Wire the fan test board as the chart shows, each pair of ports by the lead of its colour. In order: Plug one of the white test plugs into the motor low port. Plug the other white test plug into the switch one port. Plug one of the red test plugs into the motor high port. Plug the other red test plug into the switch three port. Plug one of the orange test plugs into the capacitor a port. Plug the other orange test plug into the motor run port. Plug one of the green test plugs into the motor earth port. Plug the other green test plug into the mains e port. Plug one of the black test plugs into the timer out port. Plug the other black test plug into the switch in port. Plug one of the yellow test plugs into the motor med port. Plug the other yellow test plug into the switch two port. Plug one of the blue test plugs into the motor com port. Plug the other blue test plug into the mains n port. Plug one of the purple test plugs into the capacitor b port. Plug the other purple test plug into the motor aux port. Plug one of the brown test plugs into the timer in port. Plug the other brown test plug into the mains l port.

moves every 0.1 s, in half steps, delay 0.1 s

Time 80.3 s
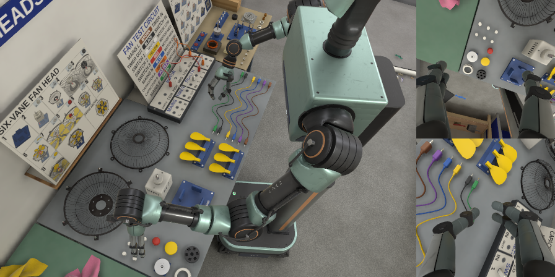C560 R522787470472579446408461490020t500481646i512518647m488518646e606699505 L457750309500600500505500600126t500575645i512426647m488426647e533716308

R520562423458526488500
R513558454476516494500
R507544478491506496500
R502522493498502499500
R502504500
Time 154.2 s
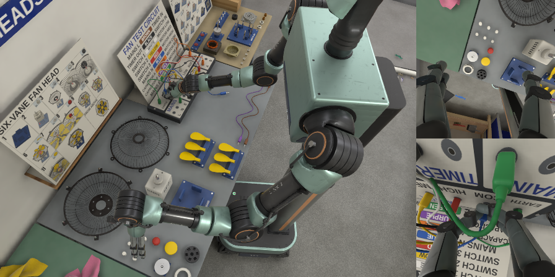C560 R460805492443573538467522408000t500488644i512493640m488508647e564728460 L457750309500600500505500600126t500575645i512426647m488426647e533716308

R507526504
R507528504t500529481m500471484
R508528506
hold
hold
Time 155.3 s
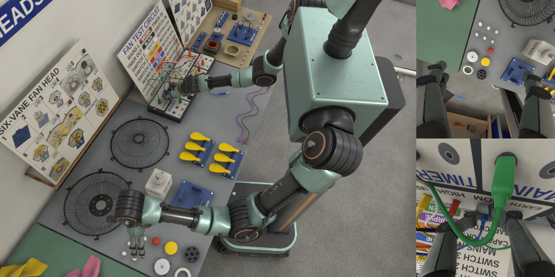C560 R460807492443573538467522408000t500488644i512493641m488511648e564728460 L457750309500600500505500600126t500575645i512426647m488426647e532716308

R520482497t500499499i500501500m500500499
R530464489t500498500i500502500m500500499
R543438483t500494501i500516503m500506498
R550420484500506502500i500520505m500507499
R561416487500530508500t500497501i500518505m500505499
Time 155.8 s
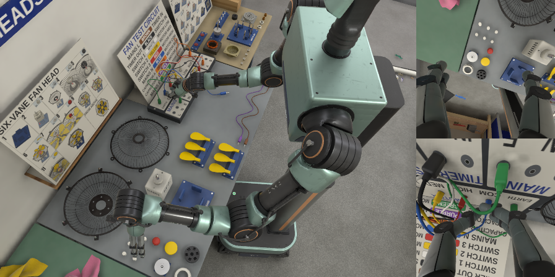C560 R467798490444574538467522408007t500484644i512502642m488515647e573729460 L457750309500600500505500600126t500575645i512426647m488426647e533716308

R568420492499558515500t500499501i500511503
R567436498501578520500t500499501i500506502
R558456502503586522500i500504501
R559470506504590524500
R560476510504590524500
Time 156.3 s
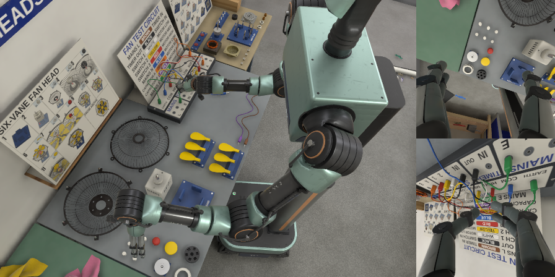C560 R484781489464567565420514442019t500481645i512517646m488519646e584730449 L457750309500600500505500600126t500575645i512426647m488426647e533716308

R563484515503590522500
R566490519503590522500
R569494522503590522500
R574500523504590524500
R572508524501590522500
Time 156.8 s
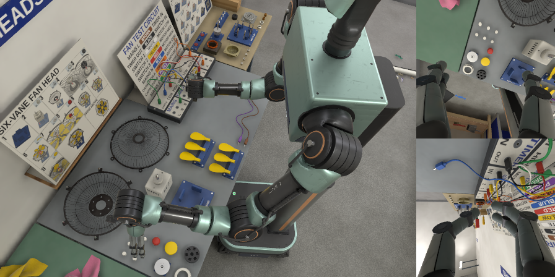C560 R502778494510562578402495517020t500481645i512518646m488519646e575730444 L457750309500600500505500600126t500575645i512426647m488426647e533716308

R572514526500590525500
R573518528498582535500
R575524529495578547500
R570530526492578551500
R561536522489580546500
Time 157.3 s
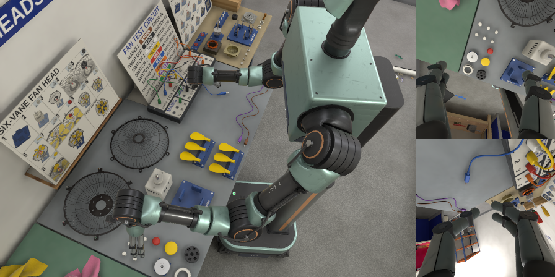C560 R521784500540573555445471578020t500481645i512518646m488519646e575730459 L457750309500600500505500600126t500575645i512426647m488426647e533716308

R548546519491576523500
R535554516492570500500
R519552510494552485500
R505538505497528478500
R501520498498512484500
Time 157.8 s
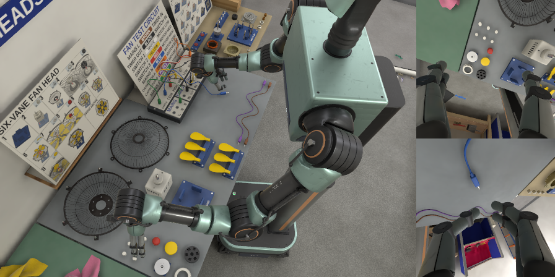C560 R531796503558578524499472596020t500481645i512518646m488519646e573725475 L457750309500600500505500600126t500575645i512426647m488426647e533716308

R503504497
hold
hold
hold
hold
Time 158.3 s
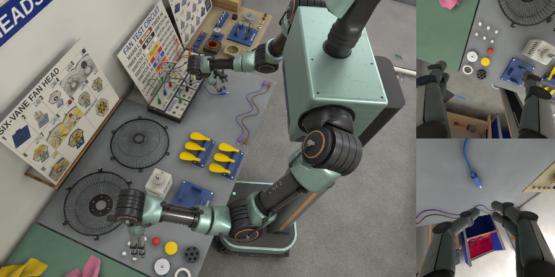C560 R531798503562575522500472596020t500481645i512518646m488519646e567725474 L457750309500600500505500600126t500575645i512426647m488426647e533716308

hold
R498498499
R500498500
hold
hold
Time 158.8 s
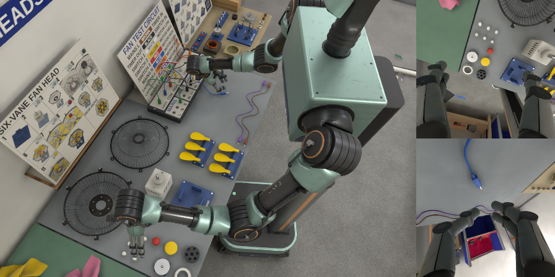C560 R531798503562575522500472596020t500481645i512518646m488519646e567725474 L457750309500600500505500600126t500575645i512426647m488426647e533716308

hold
R502516500
R502534501
R504548501500502500500
R504552501500504500500
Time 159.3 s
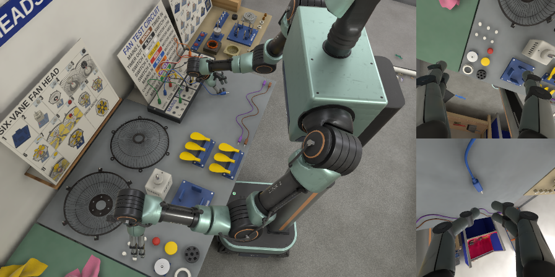C560 R531802503563575522500472596020t500481645i512518646m488519646e565725473 L457750309500600500505500600126t500575645i512426647m488426647e533716308

R502550500
R502542500t500504500i500496500m500496500
R502532500i500495500
R502524500t500504500m500496500
Rt500504500i500495500m500495500
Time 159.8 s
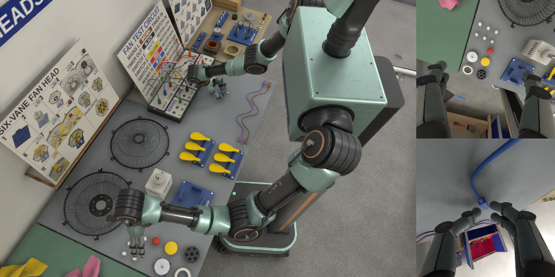C560 R531814503563575520502472596013t500484645i512514647m488516646e556723471 L457750309500600500505500600126t500575645i512426647m488426647e533716308

R502502500t500504500i500495500
Rt500504500i500495500m500495500
Rt500499500i500500499m500495500
Rt500499500i500500499m500495500
Rm500495500
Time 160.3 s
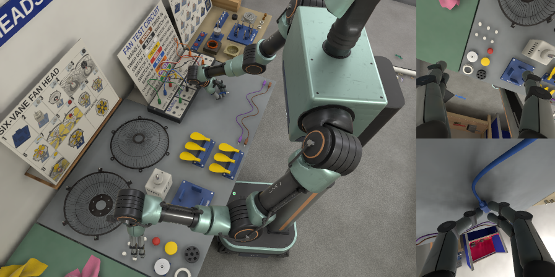C560 R531815503563575521502472596007t500487646i512512647m488509647e555723471 L457750309500600500505500600126t500575645i512426647m488426647e533716308

Rt500501500i500499500m500500499
Rt500512495i500491496m500493496
Rt500522489i500482492m500486492
Rt500523487i500480491m500484492
Rt500517491i500481492m500491496
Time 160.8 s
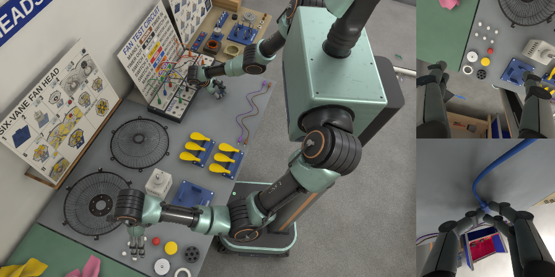C560 R531815503563575520502472596000t500491644i512513647m488500642e555723471 L457750309500600500505500600126t500575645i512426647m488426647e533716308

R504498499t500510495i500484493m500498499
Rt500509496m500499500
hold
hold
R500478498
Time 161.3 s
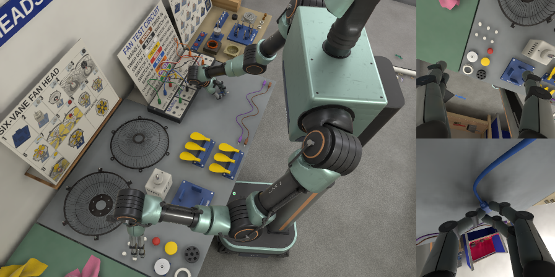C560 R531815503563575520502472596000t500491644i512513647m488499643e555723471 L457750309500600500505500600126t500575645i512426647m488426647e533716308

R497456497500500502500
R487432491500502508500
R478418485500506516500t500514494i500481492m500495498
R464416478501512531500t500517491i500478490m500492496
R456426472503516545500t500520489i500476488m500490494
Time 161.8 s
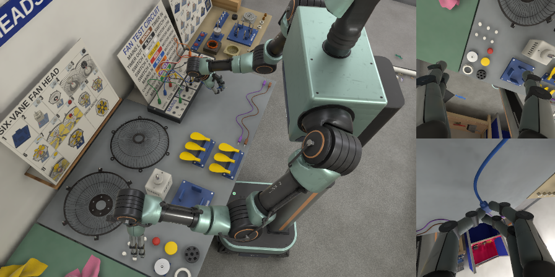C560 R527801501556580519507472596000t500491644i512513647m488499643e565725473 L457750309500600500505500600126t500575645i512426647m488426647e533716308

R449432467503518555500t500524486i500472486m500488493
R441436461503520563500t500526483i500470483m500486491
R429440454503524571500m500487492
R424448449504526575500t500526484i500469483m500487492
R422458449504526575500
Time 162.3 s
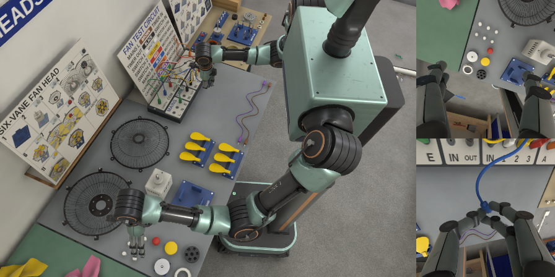C560 R510785491509598517537481591000t500493643i512513647m488496641e583723480 L457750309500600500505500600126t500575645i512426647m488426647e533716308

R424470451504524575500
R428482452504524575500
R434494456504524575500
R434510458505524573500
R434534458505520565500
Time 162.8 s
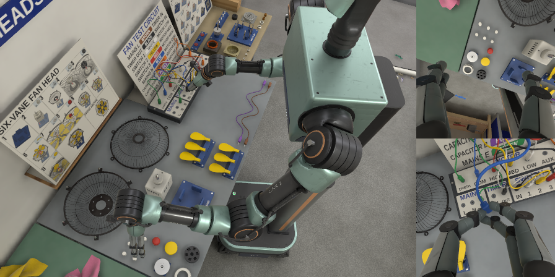C560 R487779479447580527561514578000t500493643i512513647m488496641e598727462 L457750309500600500505500600126t500575645i512426647m488426647e533716308

R438560457504514550500
R453580468503506528500
R475586481
R492572494
R501548498t500525485i500468482
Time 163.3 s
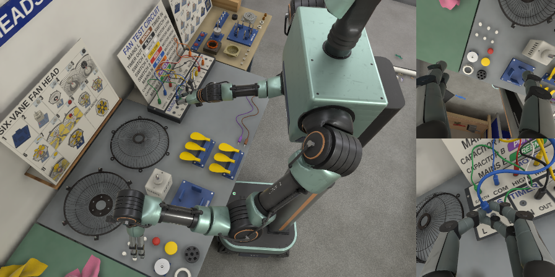C560 R476796472432565533562527574000t500493643i512513647m488496641e592729449 L457750309500600500505500600126t500575645i512426647m488426647e533716308

R504520499t500523486i500469483m500488493
Rt500518491i500473486m500492496
Rt500513494i500477489m500497498
Rt500508497i500481491m500500501
R500500502m500499500
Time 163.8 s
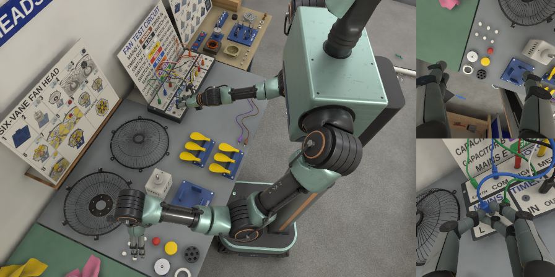C560 R476800472432565533561527574000t500492644i512513647m488497642e589730448 L457750309500600500505500600126t500575645i512426647m488426647e533716308

hold
hold
hold
R504504501500500498500
R505508503
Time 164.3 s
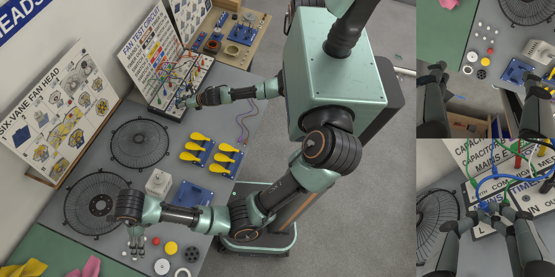C560 R476800472432565533561527574000t500491645i512512646m488497643e589730449 L457750309500600500505500600126t500575645i512426647m488426647e533716308

R503510503498500499500
R502508501
R502508501
R502512501
R502514501
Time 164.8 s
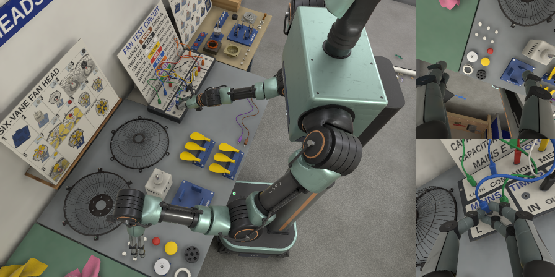C560 R477803472432566532562527574000t500490645i512512646m488497643e588730449 L457750309500600500505500600126t500575645i512426647m488426647e533716308

R504518501t500515493i500481491m500496497
R504518501t500519490i500479490m500494496
R505518503t500522488i500477489m500492495
R505516505t500525486i500475488m500490494
Rt500527484i500473486m500489493
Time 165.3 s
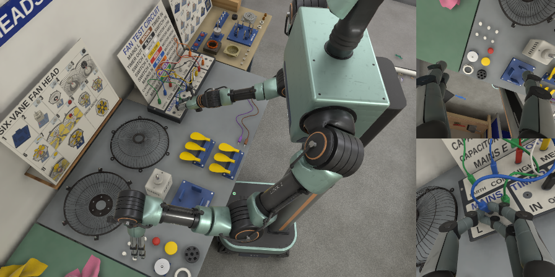C560 R476803472432565532561527574000t500490645i512511645m488495641e587730449 L457750309500600500505500600126t500575645i512426647m488426647e533716308

R505514505t500530480i500474488m500488492
R505506505
R505498503m500489493
R503494503t500528482i500472486
R502492501
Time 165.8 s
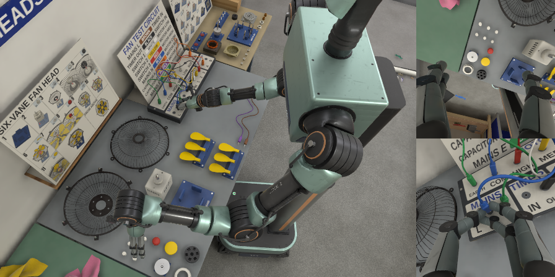C560 R477803472432566532562527574000t500493643i512513647m488494641e588730449 L457750309500600500505500600126t500575645i512426647m488426647e532716308

R502492500t500521488i500473487m500493496
R503494495t500516492i500477489m500497498
R501500496t500510496i500482492m500501501
R501506498t500510496
R500510500
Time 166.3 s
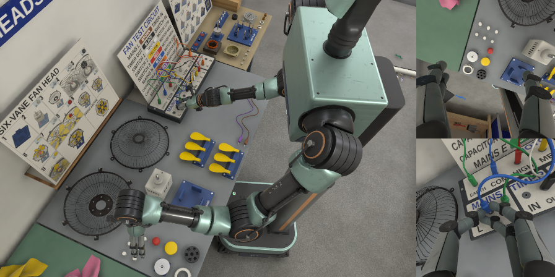C560 R477803472433567532562527574000t500491644i512513647m488496642e588730449 L457750309500600500505500600126t500575645i512426647m488426647e533716308

R500512502
R502512501t500515492i500481491m500497498
R505512503t500518490i500478490m500495497
Rt500521488i500476488m500493495
Rt500523486i500474486m500491494
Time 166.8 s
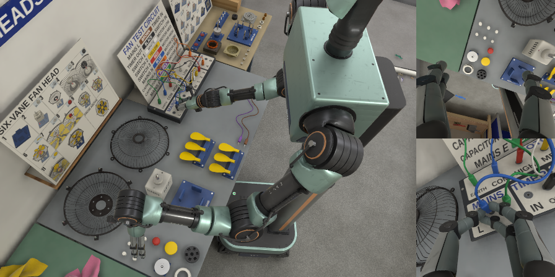C560 R476803471432566532561527574000t500492644i512512646m488496641e587730449 L457750309500600500505500600126t500575645i512426647m488426647e533716308

R505510503t500527483i500470484m500488493
R505504503
R507500502
R505496503i500470483
R503492503
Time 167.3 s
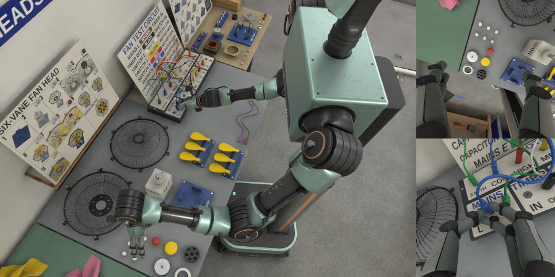C560 R477803472432566532562527574000t500492644i512512647m488494641e588730449 L457750309500600500505500600126t500575645i512426647m488426647e533716308

R503492505t500524485i500471484m500491494
R506496509t500519490i500475487m500495497
R506502507t500513494i500479490m500499499
R503506503t500509496i500482492m500502501
R500510500t500510496
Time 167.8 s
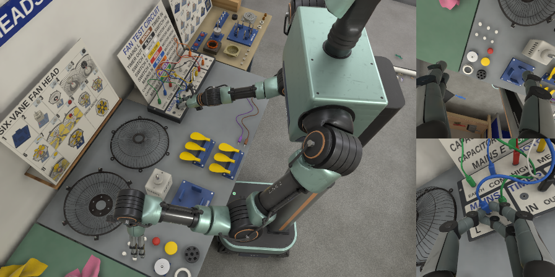C560 R477803473433567532562527574000t500491644i512512647m488495641e589730450 L457750309500600500505500600126t500575645i512426647m488426647e533716308

R502512500
Rt500514493i500480491m500498499
R504510501t500518491i500478489m500495497
Rt500521489i500476488m500493496
Rt500524487i500473486m500491495
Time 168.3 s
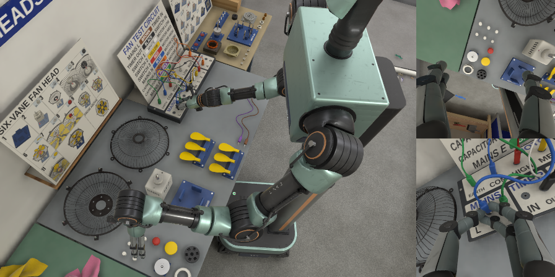C560 R477803473432566532561527574000t500491644i512512646m488495641e588730450 L457750309500600500505500600126t500575645i512426647m488426647e533716308

Rt500526484i500471484m500489493
Rt500527483i500470483m500489493
R505504503m500489493
R505498503i500469483
R505494503
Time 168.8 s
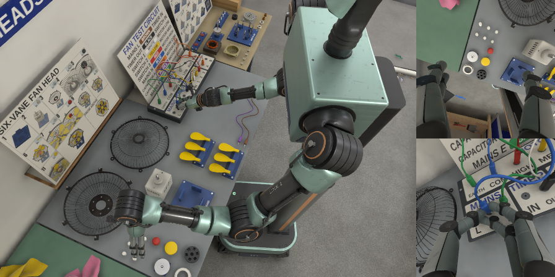C560 R477803473432566532561527574000t500492644i512512646m488494640e588730450 L457750309500600500505500600126t500575645i512426647m488426647e533716308

R502492501
R500492498t500522488i500472485m500493496
R497496497t500516492i500476488m500497498
R498500499t500510496i500481491m500501501
R498506500t500510496m500502501
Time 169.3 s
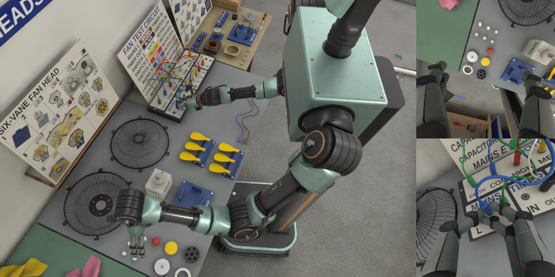C560 R476802473433567532562527574000t500491644i512512646m488495641e588730449 L457750309500600500505500600126t500575645i512426647m488426647e533716308

R500510500
R502512500
Rt500513494i500481491m500499499
Rt500517492i500479490m500496498
R505510503t500520490i500476489m500494497
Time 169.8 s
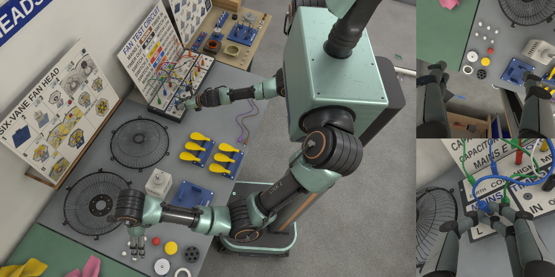C560 R476803472432566532561527574000t500490645i512511646m488495641e587730449 L457750309500600500505500600126t500575645i512426647m488426647e533716308

Rt500523487i500474486m500492495
Rt500526485i500472485m500490494
Rt500528482i500470483m500489492
R507506502m500489493
R507500502t500528483
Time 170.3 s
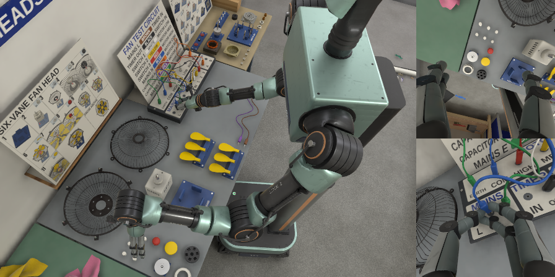C560 R476803472432566532561527574000t500491644i512511646m488494640e587730449 L457750309500600500505500600126t500575645i512426647m488426647e533716308

R505496503
R502492501
R504492499t500522488i500472485m500493496
R510494498t500516492i500476488m500497498
R512498497t500511496i500481491m500502501
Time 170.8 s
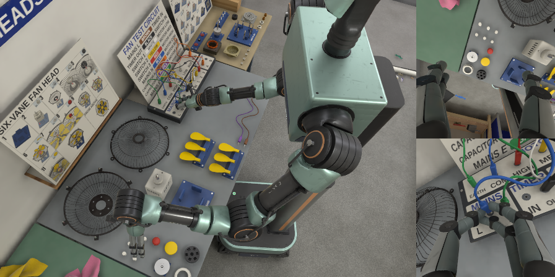C560 R476802472433567532562527574000t500491644i512512646m488494641e588730449 L457750309500600500505500600126t500575645i512426647m488426647e533716308

R506502499t500510496
R502508500t500511495
R500512500
R502510500
R504510501t500515493i500480491m500498499
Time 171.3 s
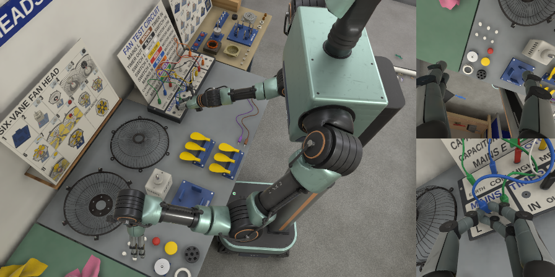C560 R477803472432566532561527574000t500490645i512511646m488495641e588730449 L457750309500600500505500600126t500575645i512426647m488426647e533716308

Rt500519490i500478489m500496497
Rt500522488i500476488m500493496
Rt500525486i500473486m500492495
R505506503t500529482i500470483m500489493
R505500503
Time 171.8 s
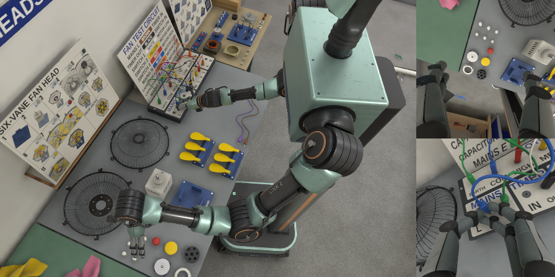C560 R477803472432566532561527574000t500490645i512511645m488494640e588730449 L457750309500600500505500600126t500575645i512426647m488426647e533716308

R505498503
Rt500528483
Rt500526485i500471484m500491495
Rt500520489i500475487m500496497
Rt500514493i500479490m500499500
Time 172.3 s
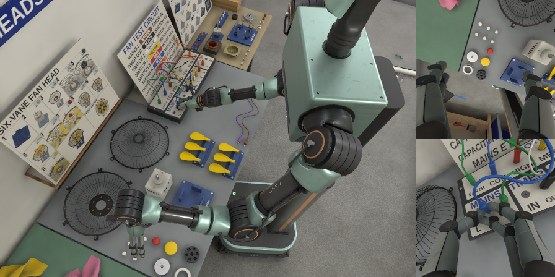C560 R477803472433567532562527574000t500491645i512511646m488493640e589730449 L457750309500600500505500600126t500575645i512426647m488426647e533716308

R502496501t500511496i500482492m500502501
R500494502
R500492502496494501500t500512495
R499494502491484504500
R499496504488476509500
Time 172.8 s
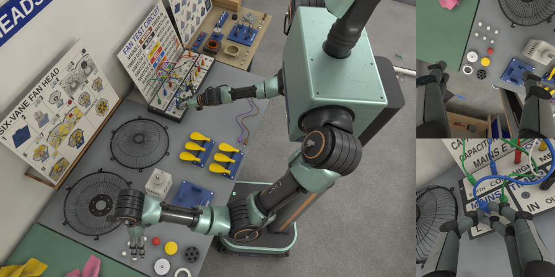C560 R477802472432567529559528575000t500490646i512511646m488495641e589730450 L457750309500600500505500600126t500575645i512426647m488426647e533716308

R498498507487476515500
R500498508491484515500
R501500506496492507500
R502504500
R501506498
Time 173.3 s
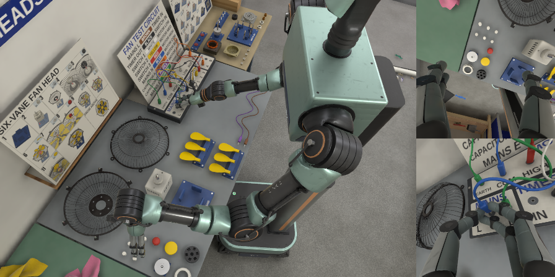C560 R477802473423562513545539580000t500490646i512511646m488495641e592729458 L457750309500600500505500600126t500575645i512426647m488426647e533716308

R502510500
R500512502t500516492i500479490m500498499
R500510502t500519490i500477488m500496497
R500506502t500522488i500475487m500494496
Rt500525486i500473485m500492495
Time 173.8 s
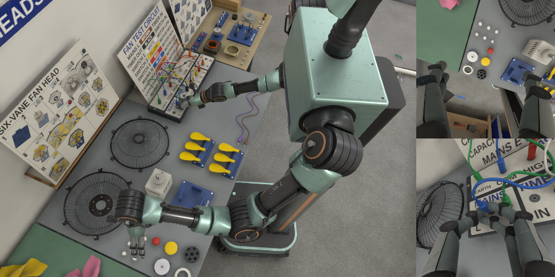C560 R477804473423562514545539580000t500490645i512511646m488494641e591729458 L457750309500600500505500600126t500575645i512426647m488426647e533716308

Rt500527483i500471483m500490493
Rt500529482i500470482m500489493
R500506502
R502508501t500528483
R502510501
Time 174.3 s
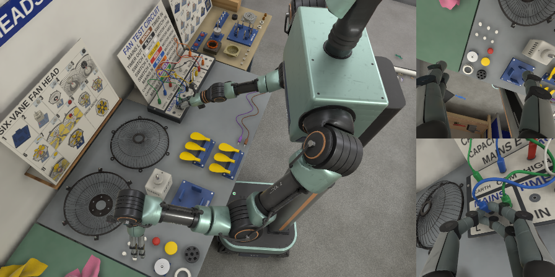C560 R477805473423562514545539580000t500491645i512511646m488493640e591729458 L457750309500600500505500600126t500575645i512426647m488426647e533716308

R502514501
R502514501
hold
hold
R504510501
R504514501
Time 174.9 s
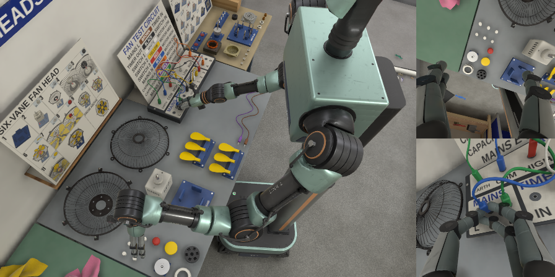C560 R477806473422561514545539580000t500491645i512511646m488493640e590729458 L457750309500600500505500600126t500575645i512426647m488426647e533716308

R504516501
R505520503
R505522503
R507524502t500530479i500474487
R507526502
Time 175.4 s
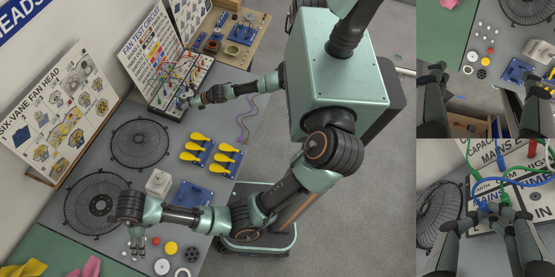C560 R477806473422560514544539581000t500491645i512510645m488493640e589729458 L457750309500600500505500600126t500575645i512426647m488426647e532716308

R507528502
R507528502
hold
hold
R505526503495500489500
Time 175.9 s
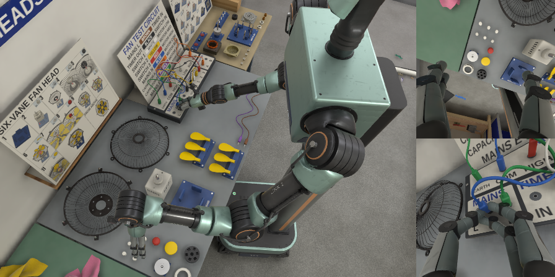C560 R477806473421560514544539581000t500491644i512511645m488493640e589729458 L458750309500600500505500600126t500575645i512426647m488426647e532716308

R505526503494500485500
R507526502492500492500
R507528504490500500500
R508530506495500505500
R509528502502500508500
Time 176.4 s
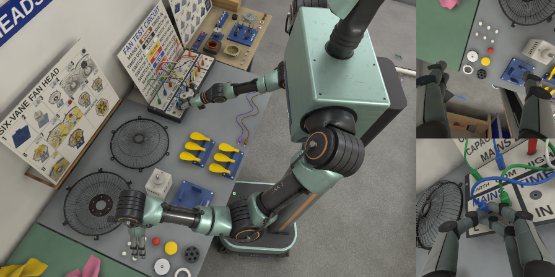C560 R477807473421561512545542579000t500490644i512510645m488492640e589729459 L458750309500600500505500600126t500575645i512426647m488426647e532716308

R508528498508500500500
R506528499511500493500
R505524503507502486500
R505524503502500481500
R506524501495498487500
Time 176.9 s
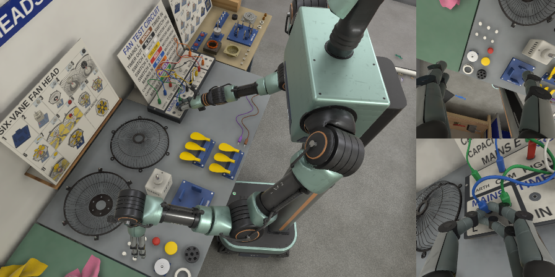C560 R477807473421559517545536582000t500491644i512511645m488492640e589729456 L458750309500600500505500600126t500575645i512426647m488426647e532716308

R507526502491498496500
R507526502492500500500
hold
R507526502497500495500
hold
